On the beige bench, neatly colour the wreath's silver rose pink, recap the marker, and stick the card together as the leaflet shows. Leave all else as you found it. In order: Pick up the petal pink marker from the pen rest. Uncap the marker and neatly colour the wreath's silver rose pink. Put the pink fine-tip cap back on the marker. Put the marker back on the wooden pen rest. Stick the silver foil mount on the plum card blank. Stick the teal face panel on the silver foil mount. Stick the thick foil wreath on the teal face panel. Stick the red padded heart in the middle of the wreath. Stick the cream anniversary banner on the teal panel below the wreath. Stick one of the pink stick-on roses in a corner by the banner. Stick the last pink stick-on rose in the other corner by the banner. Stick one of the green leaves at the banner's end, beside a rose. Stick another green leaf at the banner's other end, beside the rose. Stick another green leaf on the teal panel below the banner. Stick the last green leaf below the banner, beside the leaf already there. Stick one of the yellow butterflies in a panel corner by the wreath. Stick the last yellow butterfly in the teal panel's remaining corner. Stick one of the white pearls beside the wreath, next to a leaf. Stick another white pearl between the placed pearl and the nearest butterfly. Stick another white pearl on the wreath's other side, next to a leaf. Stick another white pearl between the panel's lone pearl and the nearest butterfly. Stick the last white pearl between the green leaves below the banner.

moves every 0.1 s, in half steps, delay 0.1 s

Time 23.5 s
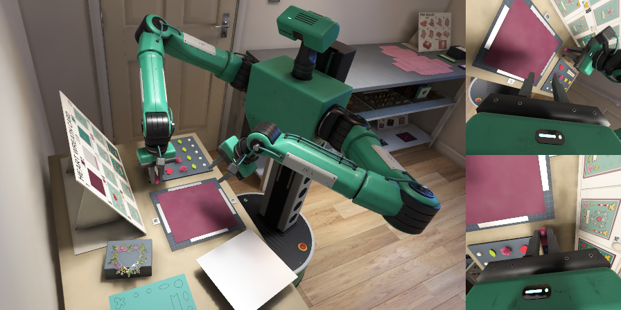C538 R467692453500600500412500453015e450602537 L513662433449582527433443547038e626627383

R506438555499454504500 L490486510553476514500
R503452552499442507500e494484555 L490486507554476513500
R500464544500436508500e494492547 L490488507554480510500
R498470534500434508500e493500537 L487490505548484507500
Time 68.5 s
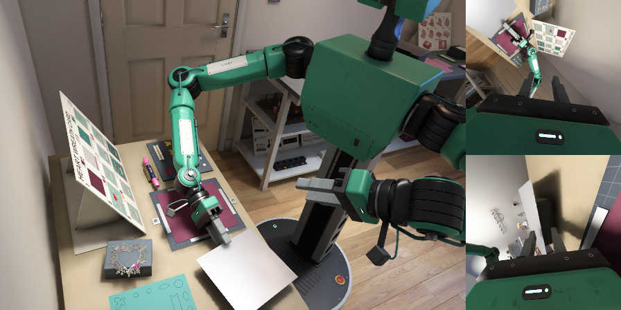C538 R526691393559537428476593529032e481636517 L553605364429547553437424484038e682602340

R500490503500500500468 L501498501500500500462
R500480503
R501472501497500497500
R503466500494500495500 L499502507499500499500
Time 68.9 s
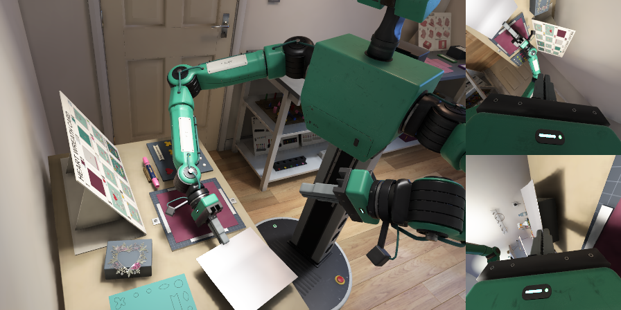C538 R526688393559537428476593528002e480635518 L553605364429547553437424484000e682602340

R501462501493500493500 L489522517497498492500
R499452507490500493500 L477542530497496483500
R491440521487500490500 L463564545495492473500
R480434539484500488500 L455582556492490465500
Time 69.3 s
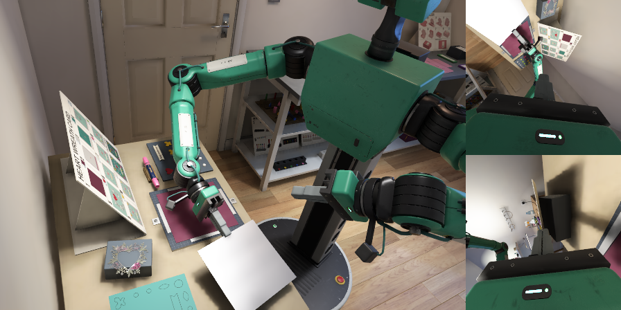C538 R526679393561528426482596522001e480635521 L550612368433554551431429484000e679602339

R464456570 L454588561490488463500e418470494
R449482598497502497500 L454588561488486464500
R444498606 L455588559488486464500
R444506606499502499500 L456590558488486464500
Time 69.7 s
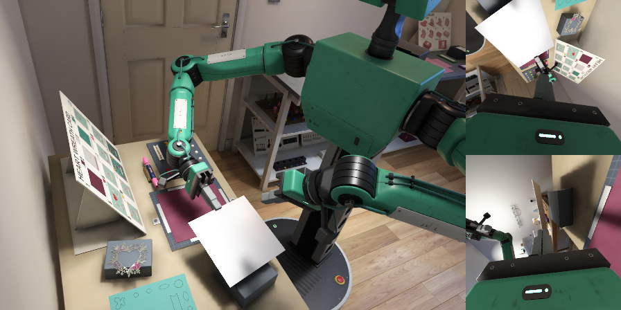C538 R517672410561522424486598517001e481634538 L539632381447575540415450481000e661596338

R444508604500504500500 L456588555488484466500e382476520
R444512604501504501500e515474586 L458586556486484468500e379480529
R444512604501508501500e519470581 L458586556484482468500e374490538
R442514602500512500500e525470579 L456586555484482468500e370496548
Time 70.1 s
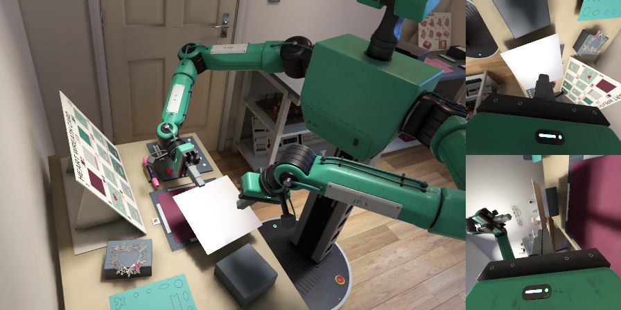C538 R504674433558522422487597518001e484630560 L528652394465590527408472475000e636591342

R442522599501520501500 L456586555484482468500e370502559
R447528588503524503500 L459584555482482469500e375512569
R469536553501518501500 L461584553481482471500e379520578
R492542517500508500500 L460578551481482474500e386530585
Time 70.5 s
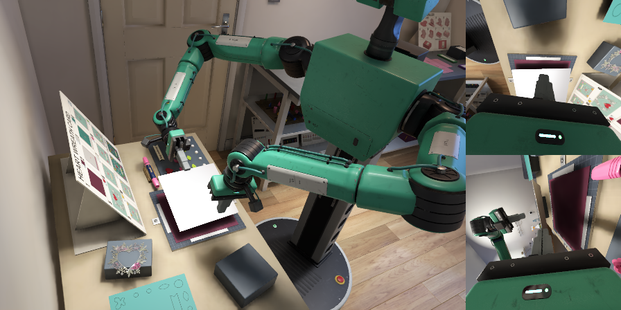C538 R492680453545524414488597521001e491623577 L518672406486598511407491464000e608592354

R501530499 L469562539485486481500e414528573
L480544527488490486500
R506498500501500501500 L492520514
L502502507499498499500
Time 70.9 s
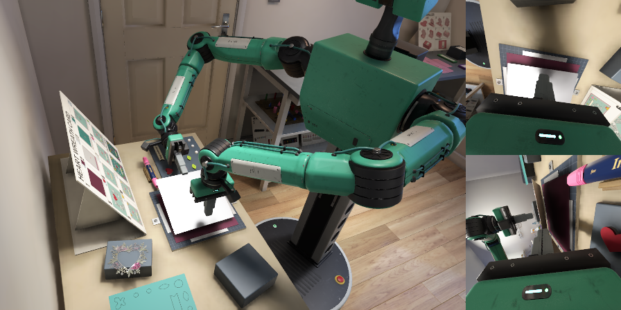C538 R491685454544524413489597521001e491624578 L511684414500600500410500456000e589597370

hold
hold
hold
hold
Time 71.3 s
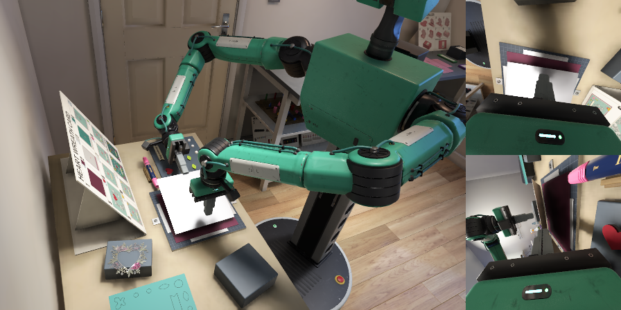C538 R491685454544524413489597522001e491624578 L511684414500600500411500455000e588597371

R504496498 L504498498
R506496497 L506500497
hold
hold
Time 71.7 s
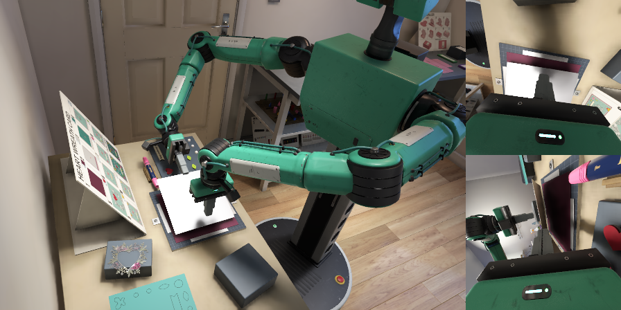C538 R492685454544524413489597522001e491624578 L512685414500600500411500455000e588597371

hold
R510502490500502500500
R516504480 L503502500
R516508483 L503526497
R508510491500502500500 L503552494
